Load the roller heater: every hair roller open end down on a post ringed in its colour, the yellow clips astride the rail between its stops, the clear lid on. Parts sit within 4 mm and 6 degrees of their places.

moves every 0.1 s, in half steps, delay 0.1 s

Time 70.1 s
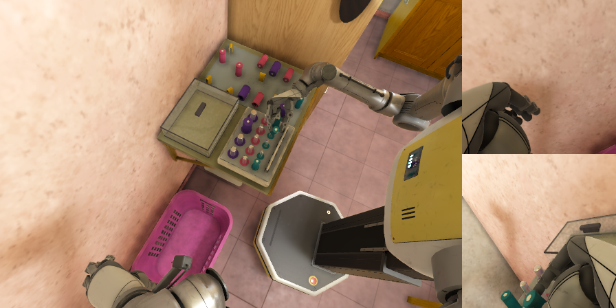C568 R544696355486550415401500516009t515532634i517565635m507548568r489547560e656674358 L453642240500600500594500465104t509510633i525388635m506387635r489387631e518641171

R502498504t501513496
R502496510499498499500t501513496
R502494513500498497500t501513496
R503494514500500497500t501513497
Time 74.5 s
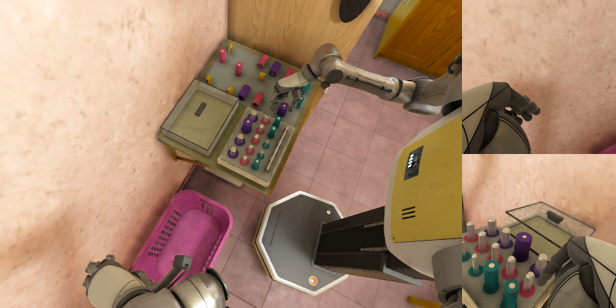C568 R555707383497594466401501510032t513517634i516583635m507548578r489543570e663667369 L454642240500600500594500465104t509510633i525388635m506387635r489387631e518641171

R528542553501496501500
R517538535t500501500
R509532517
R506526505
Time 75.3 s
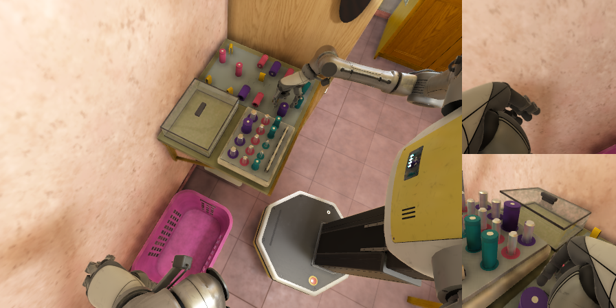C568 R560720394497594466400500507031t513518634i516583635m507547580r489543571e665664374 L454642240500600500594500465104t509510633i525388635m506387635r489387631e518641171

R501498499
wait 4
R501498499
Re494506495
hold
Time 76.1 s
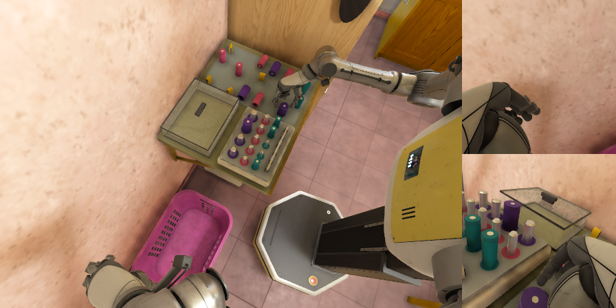C568 R560720394497594466400500507031t513518634i516583635m507547580r489543571e665664373 L454642240500600500594500465104t509510633i525388635m506387635r489387631e518641171

hold
hold
R501502499t501503500i500497500
R501504499t501504500i500495500
R503502500t501504500
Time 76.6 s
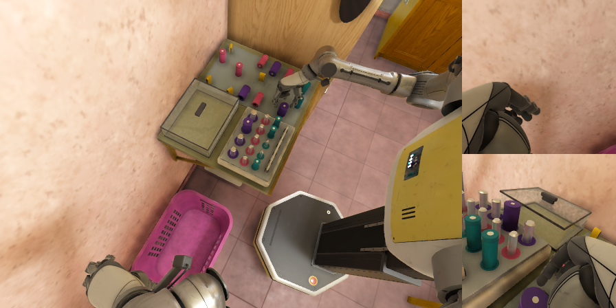C568 R560720393497594466400500507030t513518634i516583635m507547580r489543571e665665373 L454642240500600500594500465104t509510633i525388635m506387635r489387631e518641171

R503502500t501504500i500495500
Ri500496500
Rt501503500i500496500
Rt501504500i500495500
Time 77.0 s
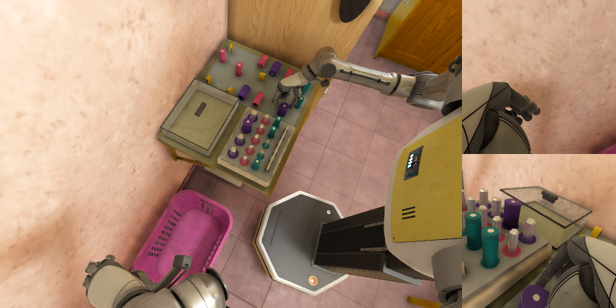C568 R560721394497594466400500507022t514523634i516576635m507547580r489543571e665665372 L454642240500600500594500465104t509510633i525388635m506387635r489387631e518641171

R501496499t500499500
R501492499t500503499
R501484499t501510498i501491498m500500497r500500498
R500474500500502500500t502517496i502487496r500500497
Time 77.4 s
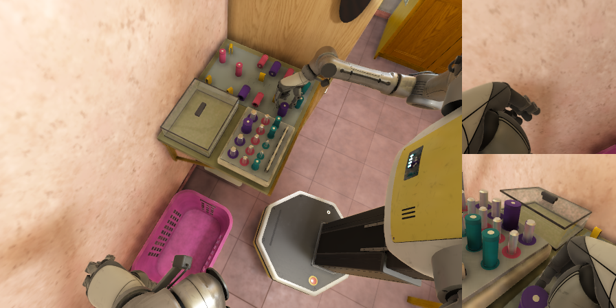C568 R560720393497594466400500507020t514524634i516574636m507547580r489543571e665665372 L453642240500600500594500465104t509510633i525388635m506387635r489387631e518641171

R497464497t501516497i502486496m500500496r500500497
R486448492499502499500t501516497i502485496m500500497r500500497
R473434488t501516497m500500497r500500497
R455430481500504500500t501516497m500500497r500500497
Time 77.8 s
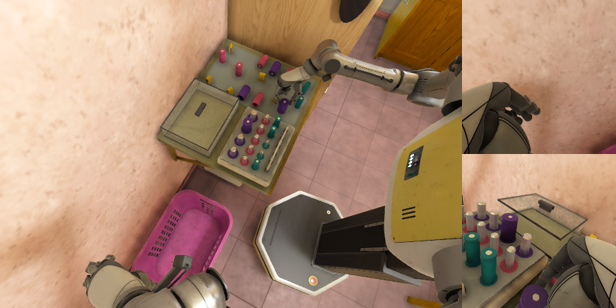C568 R558710392497594466400500509018t514525634i517573635m507547575r489543567e665664374 L454642240500600500594500465104t509510633i525388635m506387635r489387631e518641171

R442436474500506500500t501516496m500500497r500501497
R429442471500504500500t501516496m500500497r500501497e434522510
R425450469500504500500t501516496m500500497r500501497
R424460468499504501500t501516497m500500497
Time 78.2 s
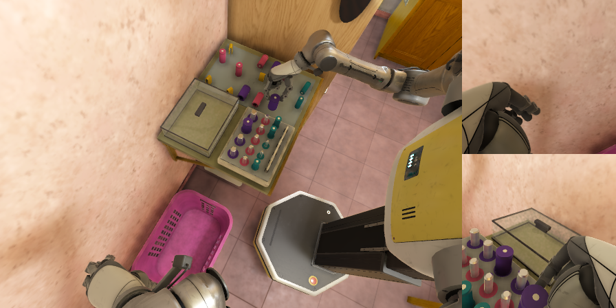C568 R544697387496594466401500512018t515526634i517573635m507547571r489544563e655666377 L453642240500600500594500465104t509510633i525388635m506387635r489387631e518641171

R429472471499504501500t501516497m500501498r500501498
R442484474501504501500t501516497m500501498
R458494481t501516496m500502499r500502499
R478506491499502501500t501516496m500501499
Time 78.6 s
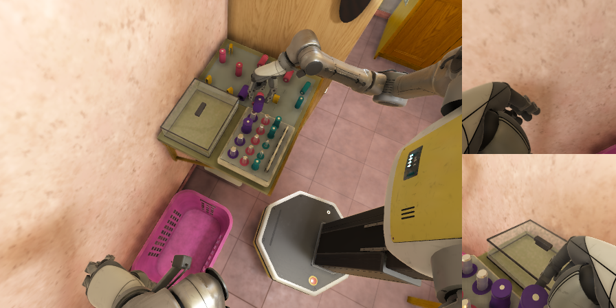C568 R529692381495594467401500515019t514526634i517573635m507548568r489546560e640670378 L453642240500600500594500465104t509510633i525388635m506387635r489387631e518641171

R496514496t501516496
R503510500t501516496
Rt501516496
R503500500t501516496
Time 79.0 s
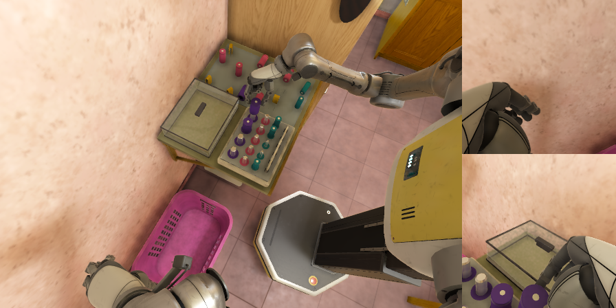C568 R527694380495594466401500516019t514526634i517574635m507549567r489547560e638671377 L454642240500600500594500465104t509510633i525388635m506387635r489387631e518641171

Rt501515496
Rt501515496
R501502501501500499500t501516496
R503508503t501516497
R503516503t501516497
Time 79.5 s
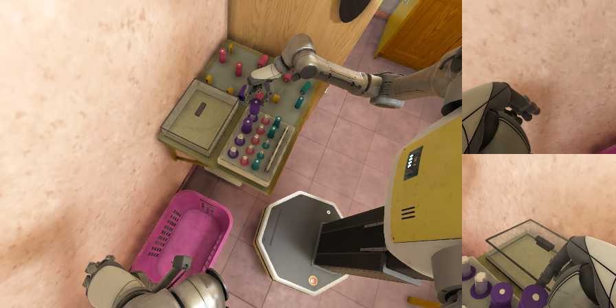C568 R527695381495594466401500515019t515526634i517573635m507549567r489547560e638671377 L453642240500600500594500465104t509510633i525388635m506387635r489387631e518641171

R503524500t501516496
R503528500t501516496
R503526500t501516496
R503526500t501515496
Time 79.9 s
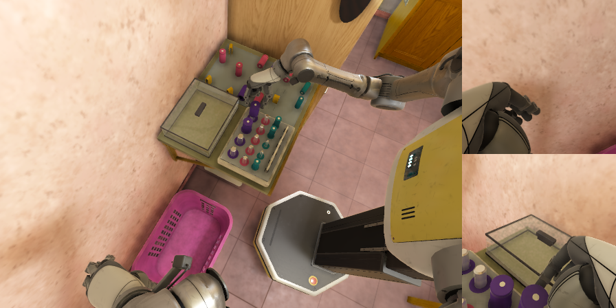C568 R527701381495594466401501515019t514526634i517574635m507549567r489547560e638672376 L453642240500600500594500465104t509510633i525388635m506387635r489387631e518641171

R501526499t501516496
R501524499t501516496
R501520501t501516496
R501514501t501516496
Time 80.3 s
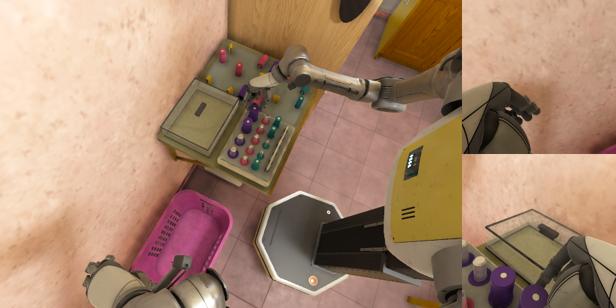C568 R527707381495594466401501515019t515526634i517574635m507549567r489547560e639673374 L453642240500600500594500465104t509510633i525388635m506387635r489387631e518641171

R503508500t501516496
R503504500t501516497
Rt501516497
R501498499t501516496
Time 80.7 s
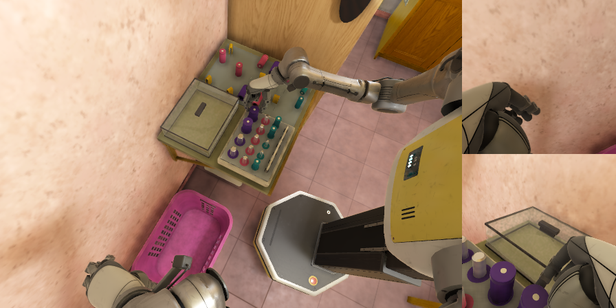C568 R527709381495594466401501516019t514526634i517573635m507549567r489547560e639673373 L453642240500600500594500465104t509510633i525388635m506387635r489387631e518641171

Rt501516496
Rt501512497i501488497
R501500501t500504499i500496499
Rt500499500i500501500
R503500500
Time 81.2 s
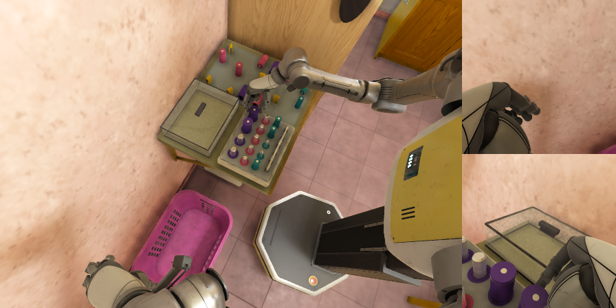C568 R527709381495594466401501516020t514525634i516574635m507549567r489547560e639673373 L453642240500600500594500465104t509510633i525388635m506387635r489387631e518641171

Ri501501500
R501494499t500499500i500501500
R501484501t499497500i500503500e493502499
R502476510499504501500t499494500i500506500m500499504r500499503
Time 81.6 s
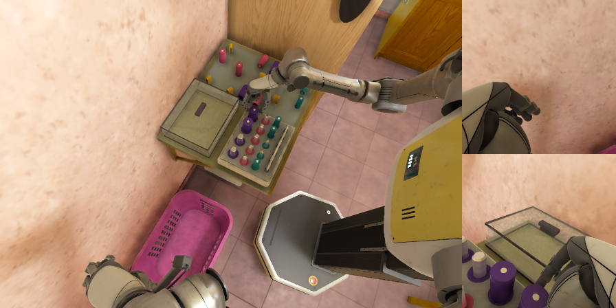C568 R527709381495594466401501516022t514524634i517576635m507549567r489547560e639673373 L453642240500600500594500465104t509510633i525388635m506387635r489387631e518641171

R500474521496508502500i500507500m500498507r500497506
R498486547493512502500m500498508r500497507
R493502572493514502500t500499500m500500507r500498507
R491520587492516503500m500500505
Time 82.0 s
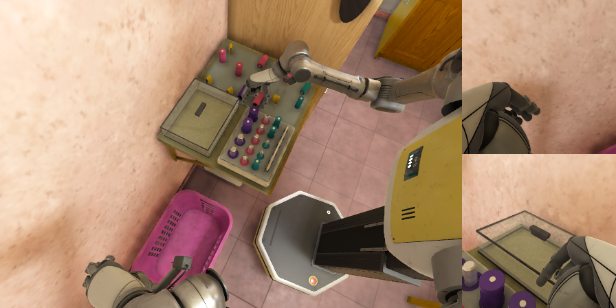C568 R527704386492593464402500521030t513518634i517583635m507547574r489544566e638672375 L454642240500600500594500465104t509510633i525388635m506387635r489387631e518641171

R491532592492516503500r500500503
R494542589493516505500m500500502
R494548584493518505500
R495552574494518503500
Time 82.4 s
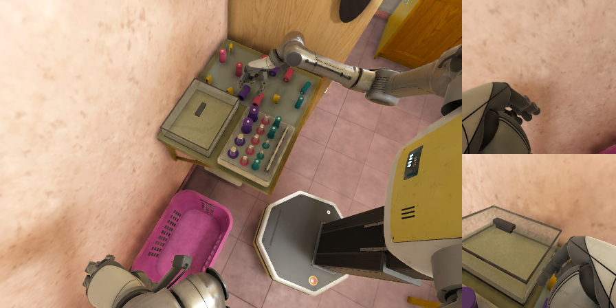C568 R524711406486590459405500532031t513518634i517584635m507547579r489543571e634670380 L453642241500600500594500465104t509510633i525388635m506387635r489387631e518641171

R496552564494516503500
R498546544496512502500
R500540527497508500500
R501532514499506501500
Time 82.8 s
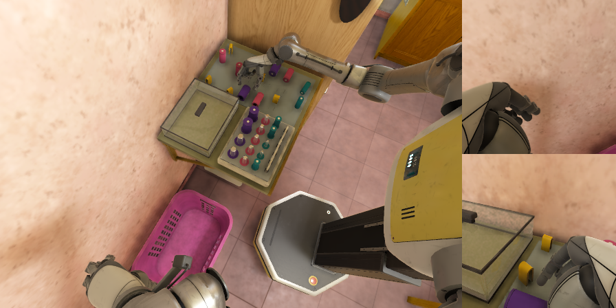C568 R523722420480587456409500542031t513518634i517584635m507547580r489543571e628669383 L453642241500600500594500465104t509510633i525388635m506387635r489387631e518641171

R503524506500506503500
R503516500
R501510499
hold
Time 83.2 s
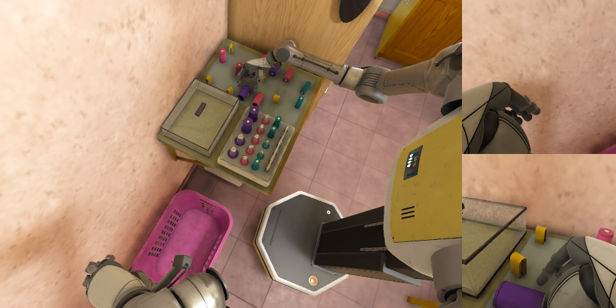C568 R523728422477587456411500546031t513518634i517584635m507547580r489543571e626670382 L454642240500600500594500465104t509510633i525388635m506387635r489387631e518641171

hold
hold
hold
R501502499t501503500i500497500
R501504499t501505500i500495500
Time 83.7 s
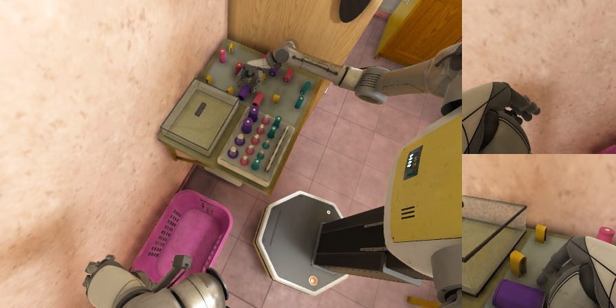C568 R522729422477587456411500546031t513518634i517584635m507547580r489543571e626670381 L454642240500600500594500465104t509510633i525388635m506387635r489387631e518641171

R501504499
Rt501504500i500495500
Rt501504500i500495500
Ri500495500
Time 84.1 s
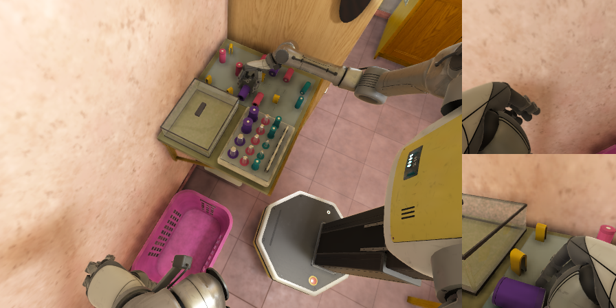C568 R522730421477587456411500546022t514523634i517577635m507547580r489543571e626670381 L453642240500600500594500465104t509510633i525388635m506387635r489387631e518641171

Rt501504500i500495500
Rt500502500i500498500
Rt501508498i501492498m500500498r500500499
R503496500t501514496i501487496m500500496r500500497
R503490500t501516496i502485496
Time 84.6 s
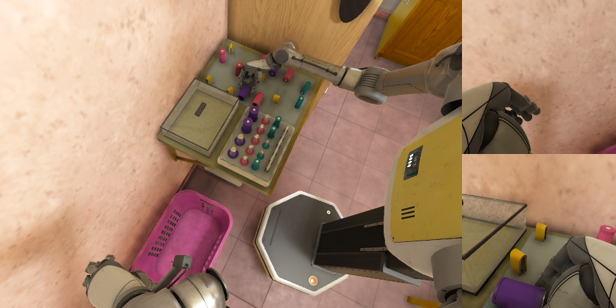C568 R522730421477587456411500546019t514525634i517574636m507547580r489543571e626670381 L454642240500600500594500465104t509510633i525388635m506387635r489387631e518641171

R501482499t501516496i502485496m500500497r500500497
R500470497506498497500t501515497m500500497r500500497
R500456494514496497500t501515497m500500497r500500497e507502498
R499438486522494496500t501515496m500500497r500500497e514504491
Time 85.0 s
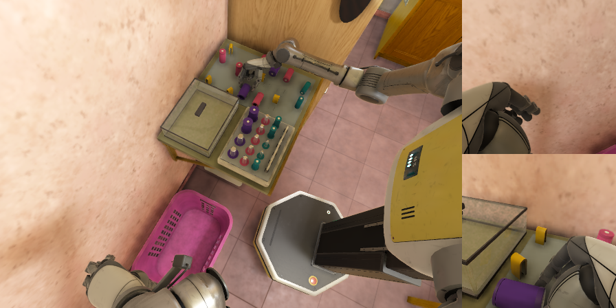C568 R522726421478588457411500545018t515526634i517573635m507547575r489544567e627670382 L454642241500600500594500465104t509510633i525388635m506387635r489387631e518641171

R499426475529492494500t501515496m500500497r500501497
R496422463534490493500t501515496m500500497r500501497
R495428455535490491500t501515497m500500497
R493436445535490491500t501515497m500501497r500501498
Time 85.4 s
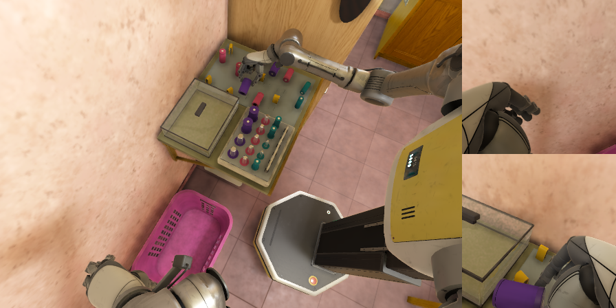C568 R522712417484596476408494540017t515526634i517573635m507547571r489544563e631671379 L454642240500600500594500465104t509510633i525388635m506387635r489387631e518641171

R492444441534490493500t501515497
R493450437534490493500t501515496m500501499r500502499
R493456434534490493500t501515496
R491462430535490491500t501515496
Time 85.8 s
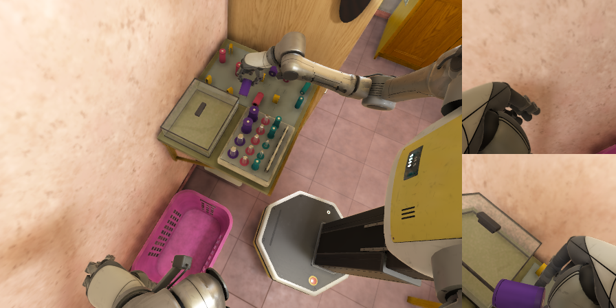C568 R520699406490600502405490531018t515526634i517573635m507548568r489546561e631673375 L453642240500600500594500465104t509510633i525388635m506387635r489387631e518641171

R491468427535490491500t501515497
R491474427534490493500t501515497
R493476425534490493500t501515497
R495482425535490491500t501515496
